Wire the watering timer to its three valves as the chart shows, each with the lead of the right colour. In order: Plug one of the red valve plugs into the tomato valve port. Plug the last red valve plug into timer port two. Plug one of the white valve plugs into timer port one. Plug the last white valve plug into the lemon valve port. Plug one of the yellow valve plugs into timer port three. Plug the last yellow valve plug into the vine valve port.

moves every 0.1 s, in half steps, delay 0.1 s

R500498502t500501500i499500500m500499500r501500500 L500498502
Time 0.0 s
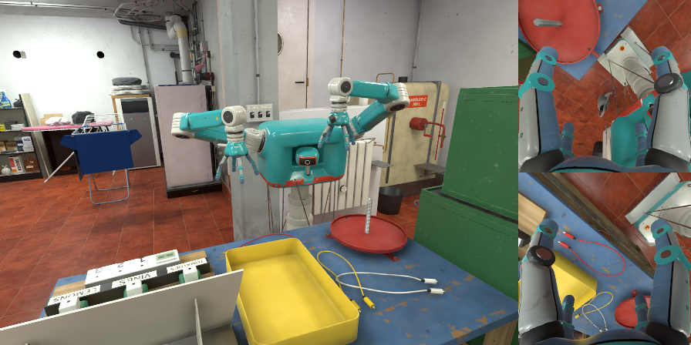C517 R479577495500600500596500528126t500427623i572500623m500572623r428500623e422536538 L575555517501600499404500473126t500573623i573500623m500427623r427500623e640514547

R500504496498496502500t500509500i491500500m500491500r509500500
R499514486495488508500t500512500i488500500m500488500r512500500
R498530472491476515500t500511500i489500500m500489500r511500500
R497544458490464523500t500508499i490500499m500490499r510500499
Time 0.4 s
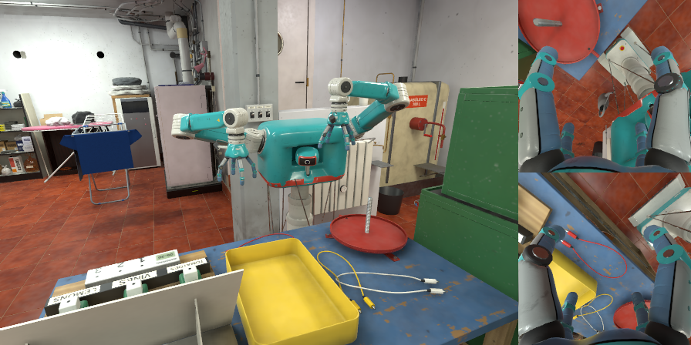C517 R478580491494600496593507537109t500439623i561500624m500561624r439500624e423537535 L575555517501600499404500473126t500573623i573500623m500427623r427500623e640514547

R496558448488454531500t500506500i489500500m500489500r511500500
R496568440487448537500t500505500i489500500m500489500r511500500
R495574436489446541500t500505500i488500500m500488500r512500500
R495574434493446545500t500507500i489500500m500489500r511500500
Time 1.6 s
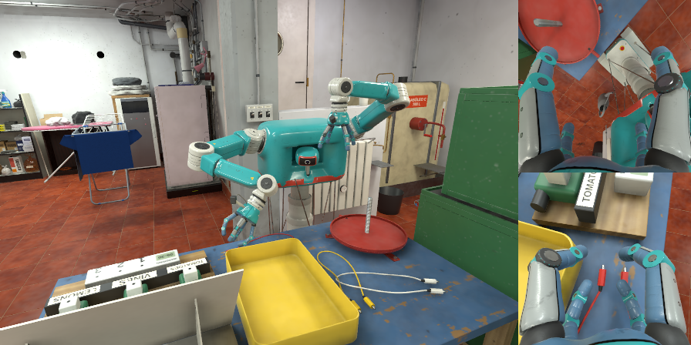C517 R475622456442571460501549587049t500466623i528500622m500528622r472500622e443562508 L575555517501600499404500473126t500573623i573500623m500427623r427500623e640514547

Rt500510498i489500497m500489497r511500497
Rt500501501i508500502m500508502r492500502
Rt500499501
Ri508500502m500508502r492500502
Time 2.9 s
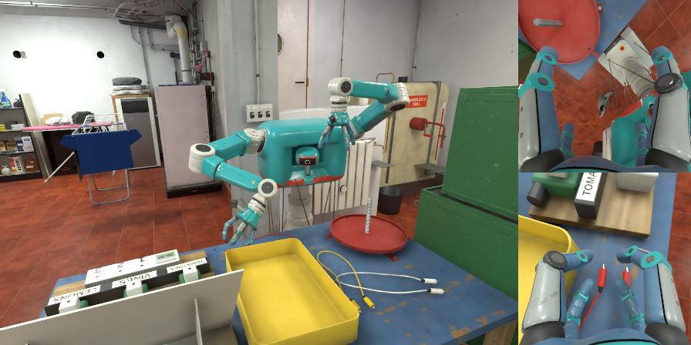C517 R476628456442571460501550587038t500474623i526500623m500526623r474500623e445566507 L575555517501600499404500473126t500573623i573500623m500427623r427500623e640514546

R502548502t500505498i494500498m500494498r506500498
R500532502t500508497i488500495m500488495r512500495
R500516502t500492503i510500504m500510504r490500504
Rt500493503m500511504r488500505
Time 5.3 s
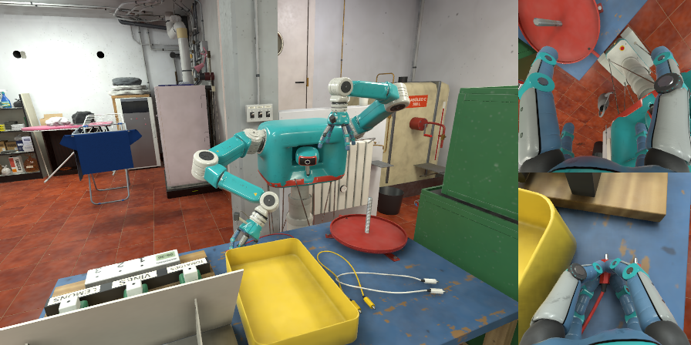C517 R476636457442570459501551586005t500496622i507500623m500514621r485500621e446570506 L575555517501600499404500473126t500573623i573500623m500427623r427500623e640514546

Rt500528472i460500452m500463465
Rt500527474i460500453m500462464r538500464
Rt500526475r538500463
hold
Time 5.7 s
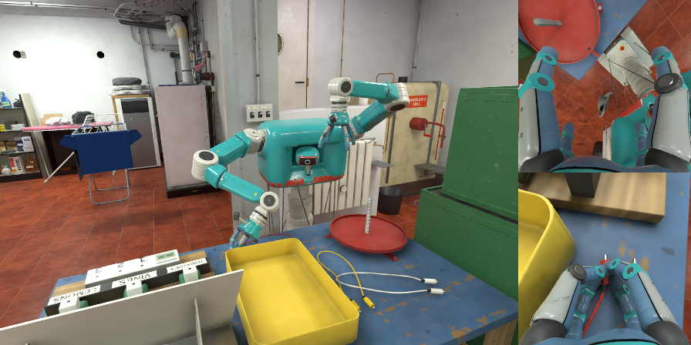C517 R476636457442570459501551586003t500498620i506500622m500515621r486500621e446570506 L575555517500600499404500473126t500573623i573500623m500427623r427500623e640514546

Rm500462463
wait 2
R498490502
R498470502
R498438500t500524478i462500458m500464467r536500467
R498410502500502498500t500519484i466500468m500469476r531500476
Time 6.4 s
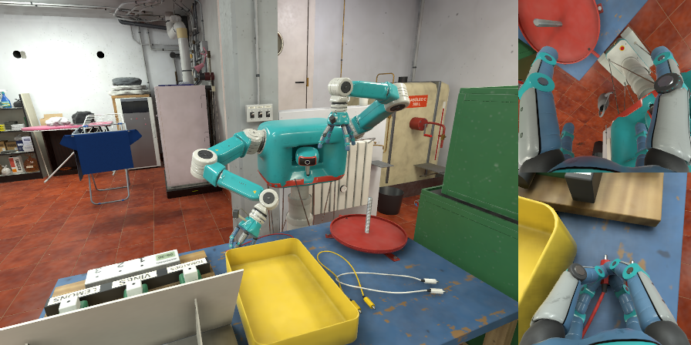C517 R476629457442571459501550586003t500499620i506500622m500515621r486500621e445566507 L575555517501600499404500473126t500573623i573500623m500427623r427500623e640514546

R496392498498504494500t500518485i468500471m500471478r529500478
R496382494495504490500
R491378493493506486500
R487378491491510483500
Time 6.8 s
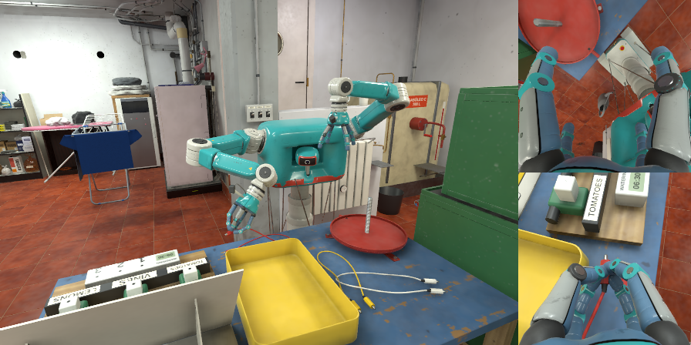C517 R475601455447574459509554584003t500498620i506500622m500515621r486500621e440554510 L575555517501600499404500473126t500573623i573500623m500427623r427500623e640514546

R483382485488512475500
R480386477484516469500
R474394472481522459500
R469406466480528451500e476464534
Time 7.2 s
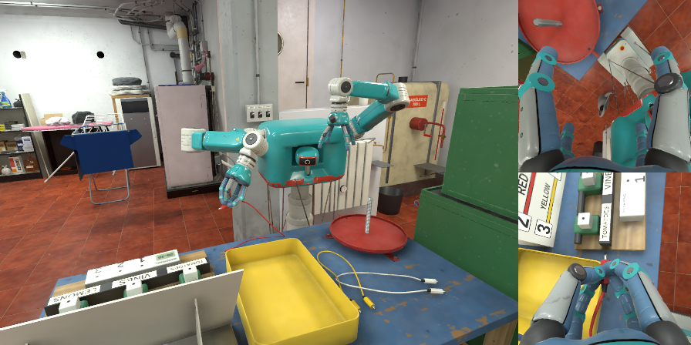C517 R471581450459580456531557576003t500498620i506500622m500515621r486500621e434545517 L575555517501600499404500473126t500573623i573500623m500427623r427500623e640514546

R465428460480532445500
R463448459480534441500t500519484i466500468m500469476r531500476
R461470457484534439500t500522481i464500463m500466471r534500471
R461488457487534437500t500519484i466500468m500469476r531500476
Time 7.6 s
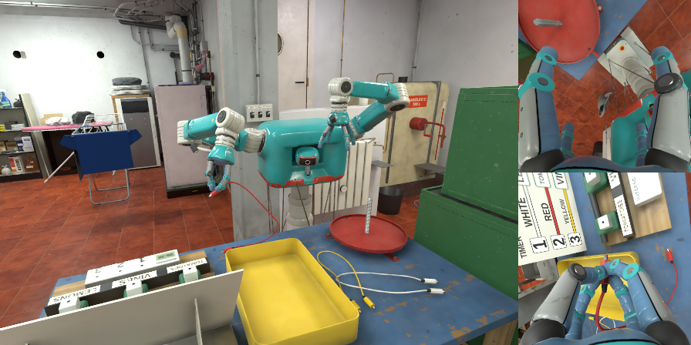C517 R463569439489587452575539553003t500499620i506500622m500515621r486500621e430541523 L575555517501600499404500473126t500573623i573500623m500427623r427500623e640514547

R461506457491536436500t500518486i468500471m500471478r529500478
R461520457493536436500t500519484i466500468m500469476r531500476
R461536459497536438500t500522481i464500463m500466471r534500471
R463550459501534438500t500524477i461500457m500463466r537500466
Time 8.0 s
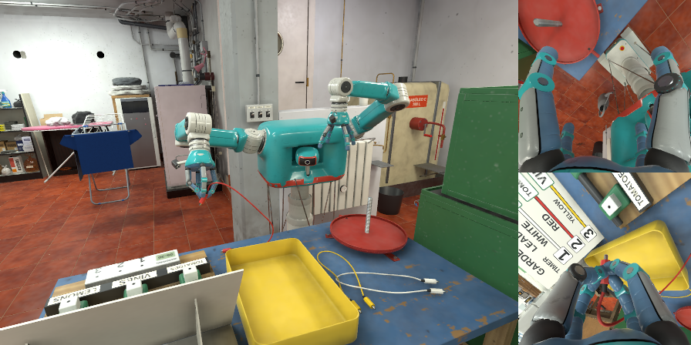C517 R455575430517585450596497528003t500499620i506500622m500515621r486500621e427545525 L575555517501600499404500473126t500573623i573500623m500427623r427500623e640514547

R465566460504532440500t500524478i462500458m500463467r536500467
R467580462506528445500t500519484i466500468m500469476r531500476
R474584470507522457500t500518486i468500471m500471478r529500478
R482582479506516469500
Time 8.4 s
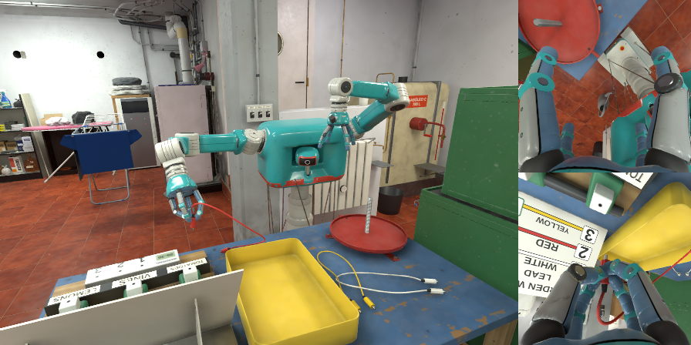C517 R450591422536578449592463509003t500499620i506500622m500515621r486500621e428555522 L575555517501600499404500473126t500573623i573500623m500427623r427500623e640514547

R489566489503510480500
R494552494501506490500
R496540498500502496500e502516498
R500532500500500498500
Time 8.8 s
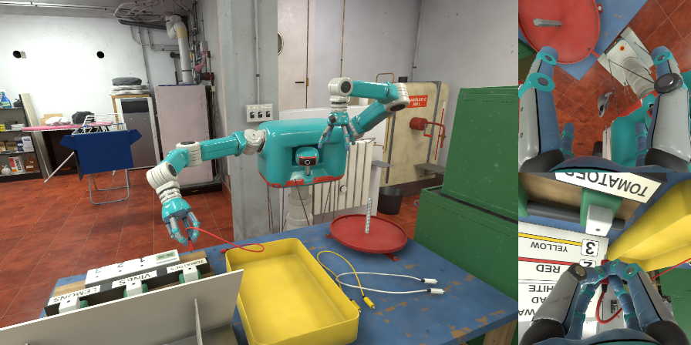C517 R448604420542575448588453504003t500499620i506500622m500515621r486500621e429562521 L575555517501600499404500473126t500573623i573500623m500427623r427500623e640515547

R498516500
hold
hold
hold
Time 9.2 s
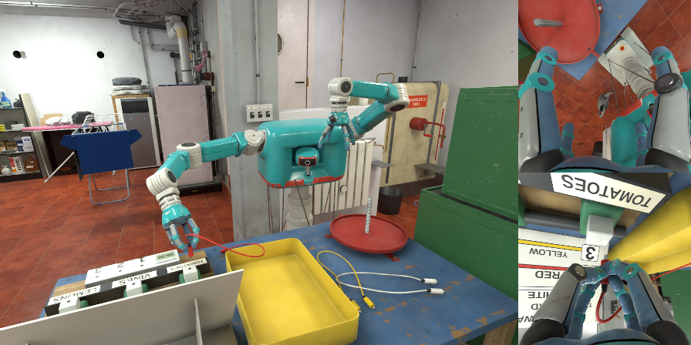C517 R448606420542575448588453504003t500499620i506500622m500515621r486500621e429563520 L575555517501600499404500473126t500573623i573500623m500427623r427500623e640515547

R500504496500500504500
R497512488499500508500
R497516488499500508500
R495516492498500506500
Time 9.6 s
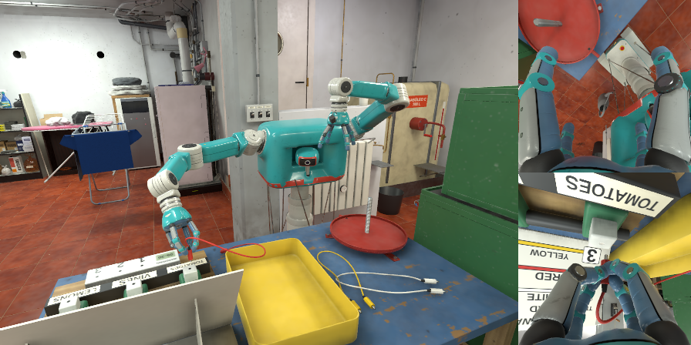C517 R448609418539576448590457504003t500499620i506500622m500515621r486500621e431564518 L575555517501600499404500473126t500573623i573500623m500427623r427500623e640515547

R498510496
hold
hold
hold
R498498502
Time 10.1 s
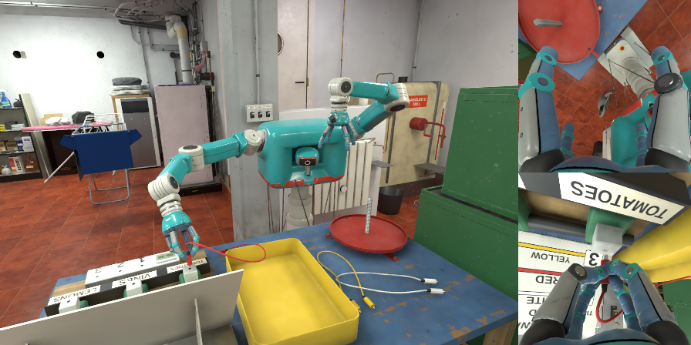C517 R447611417538576448591458504003t500499620i506500622m500515621r486500621e431565518 L575555517501600499404500473126t500573623i573500623m500427623r427500623e640515547

R498502500500500502500
R498506500
R500510502
R500512502
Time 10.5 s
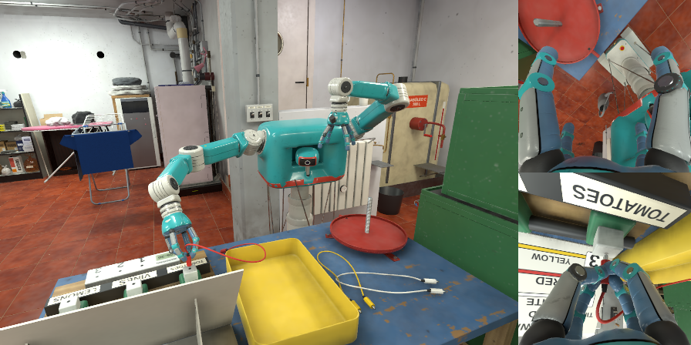C517 R447613417537577447591459504003t500499620i506500622m500515621r486500621e432566518 L575555517501600499404500473126t500573623i573500623m500427623r427500623e640515547

R500514502502500502500
R500518502t500520482i465500465m500467473r532500473
R500522502504500502500t500523479i462500459m500464468r535500468
R500526502504500504500t500525476i460500454m500461463r538500463
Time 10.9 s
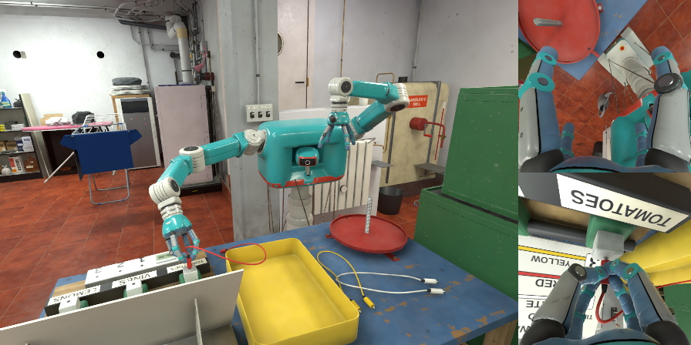C517 R447614417537577447591459504003t500499619i506500622m500515621r486500621e432567517 L576555517500600499404500473126t500573623i573500623m500427623r427500623e640515547

R500528502506500504500
hold
hold
R500512502502498500500
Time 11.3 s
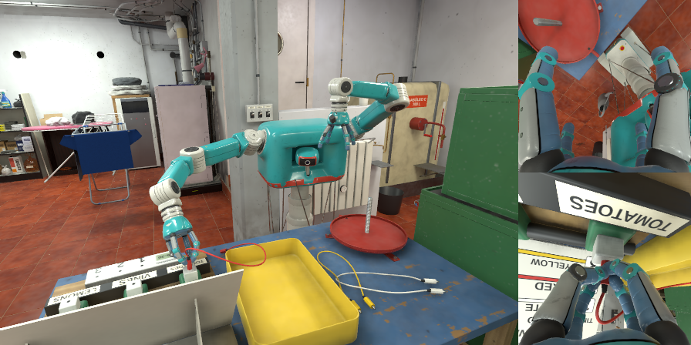C517 R447615417536577448592460503002t500499619i506500622m500515621r486500621e433567517 L576555517500600499404500473126t500573623i573500623m500427623r427500623e640515547

R500504502500498500500
hold
hold
hold
hold
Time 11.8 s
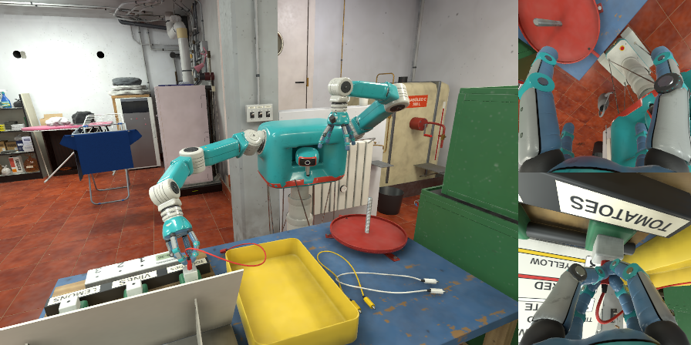C517 R447615417536577448591460504002t500499619i506500622m500515621r486500621e432567517 L575555517501600499404500473126t500573623i573500623m500427623r427500623e640515547

R500496502
R500492502
R500490502
Rt500521481i464500463m500466471r533500471
Rt500520483i465500466m500467473r532500473
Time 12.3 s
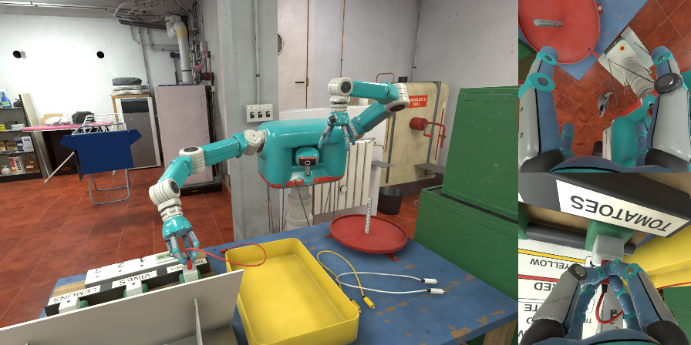C517 R447615417536578449592460504003t500499619i506500622m500515621r486500621e432567517 L575555517501600499404500473126t500573623i573500623m500427623r427500623e640515547

Rt500522479i463500460m500464468r535500468
R500492502t500519484i467500470m500469476r530500476
R498494502t500507495i487500492m500488494r512500494
R498496504500500500500t500499500i501500500m500501500r499500500
Rt500498500i502500500m500502500r498500500
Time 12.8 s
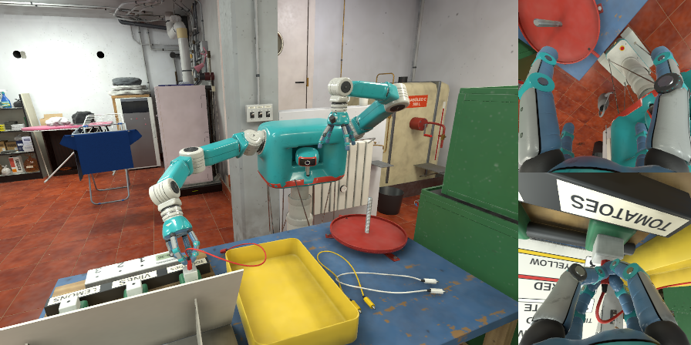C517 R447615417536578449592460504004t500498620i508500623m500516622r485500622e432567517 L575555517501600499404500473126t500573623i573500623m500427623r427500623e640515547

Rt500497500i502500499m500503500r497500499
R498496502t500496500i502500499m500503500r497500500
R498494502t500484502i513500500m500513501r488500501
R498492502t500483503m500515501r486500501
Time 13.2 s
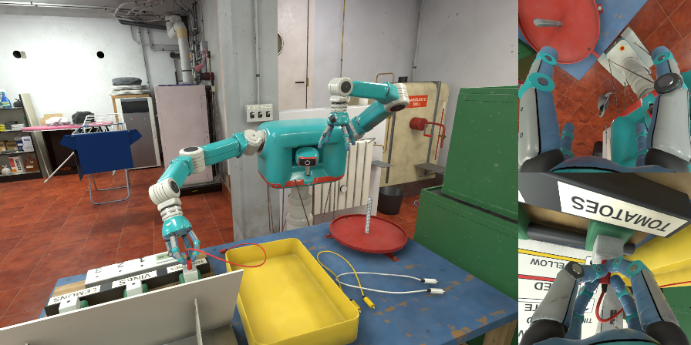C517 R447614417536578449592460504016t500492620i513500623m500521622r480500622e432567517 L575555517501600499404500473126t500573623i573500623m500427623r427500623e640515547

R498492504t500486502m500510500r491500501
Rt500493501i506500500m500501500r499500500
Rt500496501m500495500r504500501
Rm500493501r505500501
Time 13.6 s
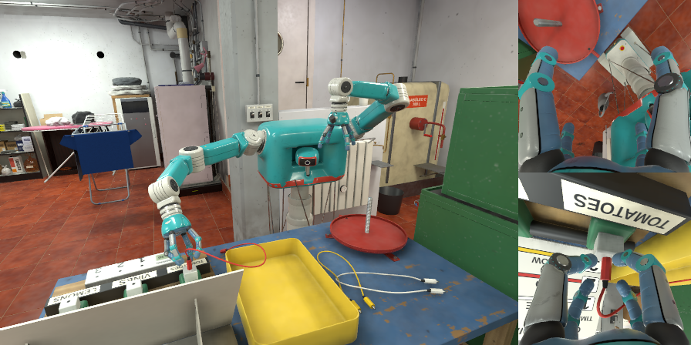C517 R446613418536578449592460504039t500478623i523500623m500530623r472500623e432566517 L575555517501600499404500473126t500573623i573500623m500427623r427500623e640515547

hold
R500496504t500494500i506500500m500502500r497500500
R495484510t500493500i507500500m500505500r494500500
R486466521
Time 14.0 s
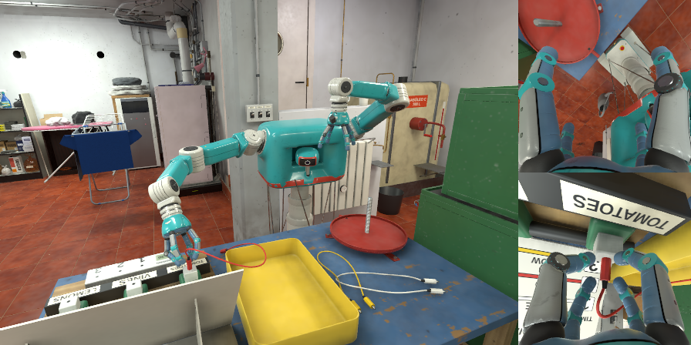C517 R447613418536578449592460504039t500474623i526500623m500526623r474500623e431565518 L575555517501600499404500473126t500573623i573500623m500427623r427500623e640515547

R475446536
R467428549e461448545
R464414559502500502500
R471418566504498506500
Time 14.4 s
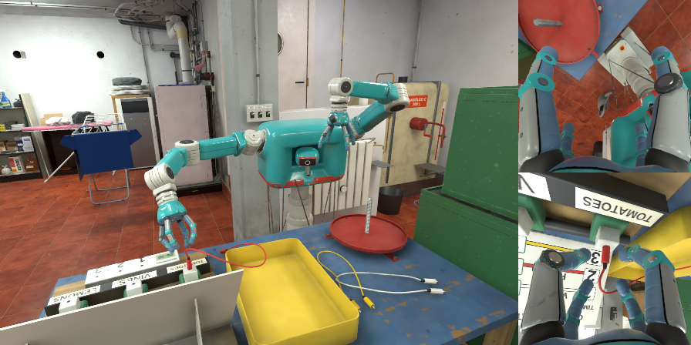C517 R440600426536578449592460504047t500469623i531500623m500530623r470500624e423555528 L575555517501600499404500473126t500573623i573500623m500427623r427500623e640514546

R507464574520492523500
R546512575537488541500
R563542572546486551500
R565552567548484551500
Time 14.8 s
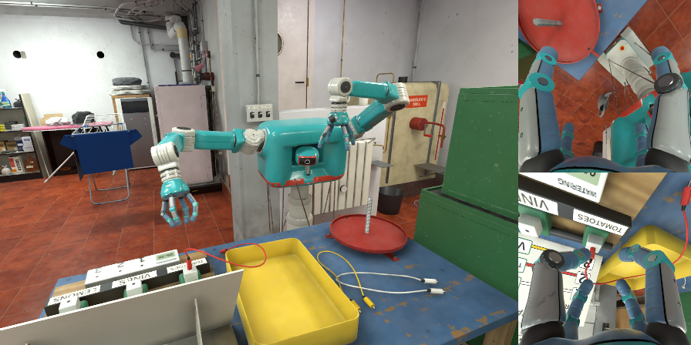C517 R444597443519592467598481504047t500469623i531500623m500530623r469500624e422548531 L575555517501600499404500473126t500573623i573500623m500427623r427500623e640514546

R567556565548484547500
R567556561547484545500
R562556556545484541500
R554552548541486533500
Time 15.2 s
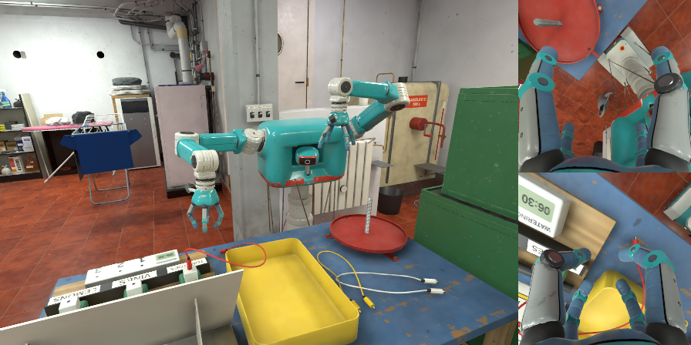C517 R459611459482598505597517518047t500469623i531500623m500530623r469500624e431555519 L575555517501600499404500473126t500573623i573500623m500427623r427500623e640514546

R539542535530490522500
R524530522517496513500e528514472
R511514511509498507500
R502502506
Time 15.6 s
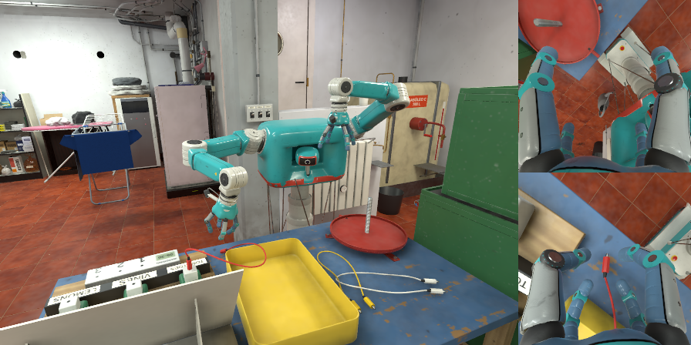C517 R465618464469593519593525526047t500469623i531500623m500530623r469500624e437559512 L575555517501600499404500473126t500573623i573500623m500427623r427500623e640515547

hold
R498498502
R500500500t500504500i496500500m500495500r505500500
R502516498500506498500t500505500i495500500
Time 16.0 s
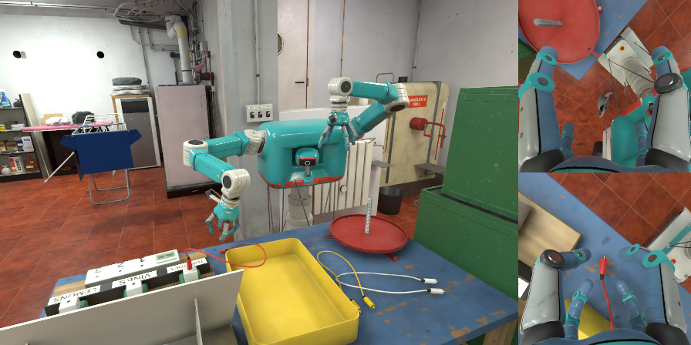C517 R464618465469593519593525526047t500470623i531500623m500530623r469500624e437559512 L575555517501600499404500473126t500573623i573500623m500427623r427500623e640515547

R502536496498514498500
R502552496498516498500t500504499i495500499m500494498r507500498
R502558496498514498500t500510496i486500495m500485494r515500494
R500548498t500501500i499500500m500501500r500500499
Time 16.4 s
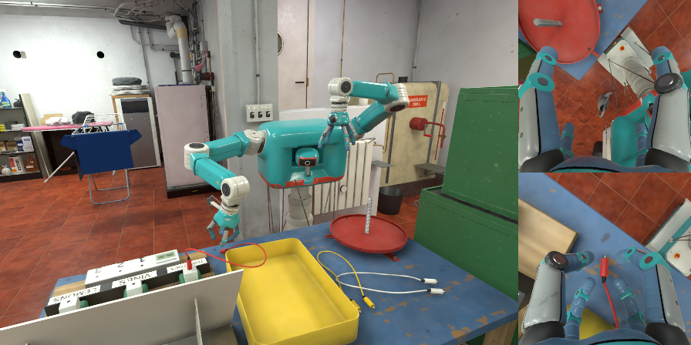C517 R465629463473594521596524516030t500477622i523500622m500521622r479500622e439565511 L575555517501600499404500473126t500573623i573500623m500427623r427500623e640515547

R500534500500504500500t500498501m500504501r496500501
R500516500t500495502m500507503
Rr496500502
R500496502
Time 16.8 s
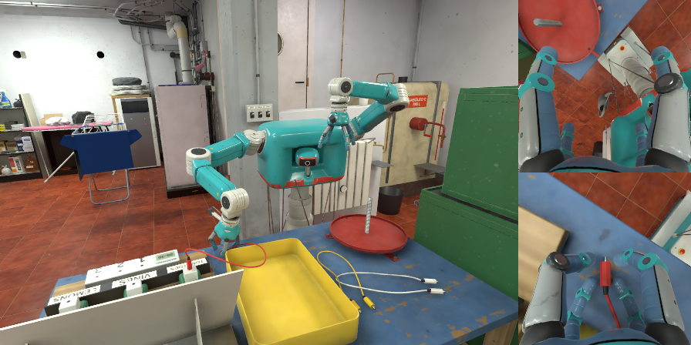C517 R465634463473594522596524514035t500475623i524500623m500524623r476500622e440567510 L575555517501600499404500473126t500573623i573500623m500427623r427500623e640515547

hold
Rt500504500i497500500m500496500r504500500
Rt500505500i496500500m500495500r505500500
Ri496500500m500495500r506500500
